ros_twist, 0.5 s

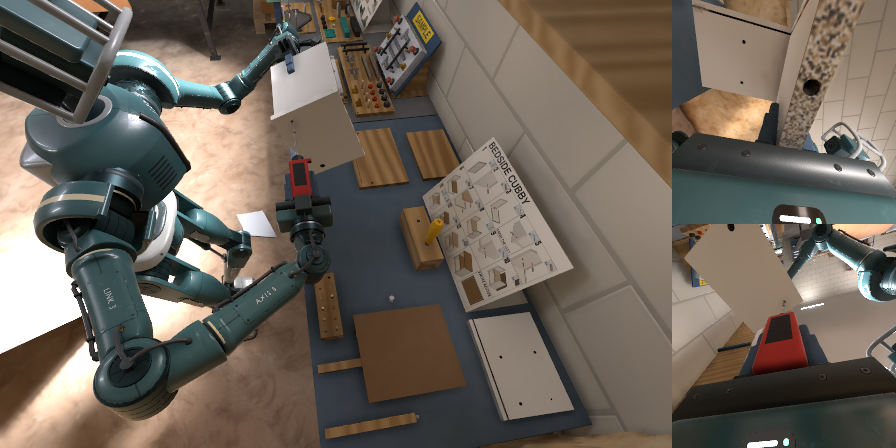R 436 -133 1182, 0 100 1, -100 0 0, 42. L 453 255 1188, 0 -100 1, -36 1 93, 16. Base. Camera 440 -590 1712, 9 53 -85, 99 -16 1

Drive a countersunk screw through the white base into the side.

right_twist: {linear: {x: 0.000, y: 0.011, z: 0.000}, angular: {x: 0.00, y: 0.00, z: 0.00}}
right_gripper: {position: 0.020}
left_twist: {linear: {x: 0.000, y: 0.000, z: 0.000}, angular: {x: 0.00, y: 0.00, z: 0.00}}
left_gripper: {position: 0.000}
cmd_vel: {linear: {x: 0.000, y: 0.000}, angular: {z: 0.000}}
